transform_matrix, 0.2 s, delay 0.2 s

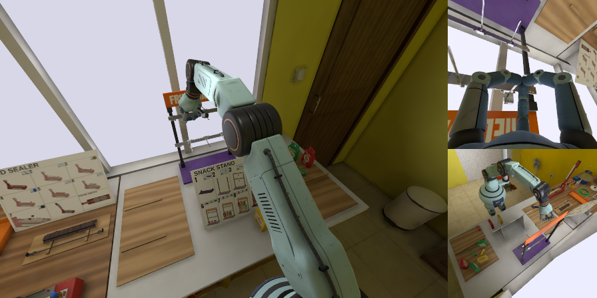R 732 110 1177, 34 24 -91, -2 97 24, 1, tips 0 -10 132, 7 5 131, -5 4 132. Base. Camera 48 180 1578, 70 -26 -66, -35 -94 0
matrix: -0.941 -0.020 0.336 0.732 0.064 0.970 0.236 0.110 -0.331 0.244 -0.912 1.177; gripper: 0.001; thumb: 0.000 -0.010 0.132; index: 0.007 0.005 0.131; middle: -0.005 0.004 0.132
base: 0.000 0.000 0.000

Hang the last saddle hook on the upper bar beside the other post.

matrix: -0.930 -0.017 0.367 0.730 0.080 0.966 0.247 0.110 -0.358 0.260 -0.897 1.177; gripper: 0.000; thumb: 0.000 -0.005 0.129; index: 0.003 0.002 0.128; middle: -0.001 0.000 0.128
